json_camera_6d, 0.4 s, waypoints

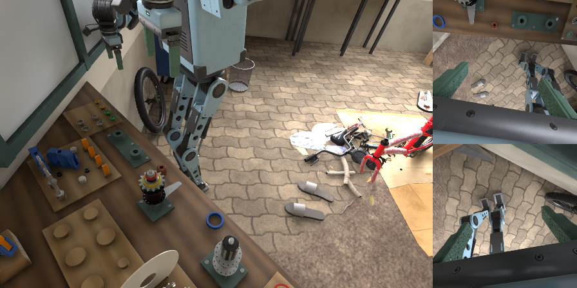R -449 -369 1107, -8 72 69, -58 -60 55, 110. L -129 -199 593, -8 72 69, -59 -60 55, 110. Base. Camera 1427, 8 -72 -69
{"right": {"position": [-0.449, -0.369, 1.107], "rotation": [-0.807, 0.358, -0.469, -0.584, -0.596, 0.551], "gripper": 0.110}, "left": {"position": [-0.129, -0.199, 0.593], "rotation": [-0.806, 0.359, -0.470, -0.586, -0.595, 0.550], "gripper": 0.110}, "base": [0.000, 0.000, 0.000]}

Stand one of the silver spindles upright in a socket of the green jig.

{"right": {"position": [-0.449, -0.369, 1.107], "rotation": [-0.807, 0.358, -0.469, -0.584, -0.596, 0.550], "gripper": 0.110}, "left": {"position": [-0.130, -0.199, 0.593], "rotation": [-0.806, 0.359, -0.470, -0.586, -0.596, 0.550], "gripper": 0.110}, "base": [0.012, 0.055, 0.037]}
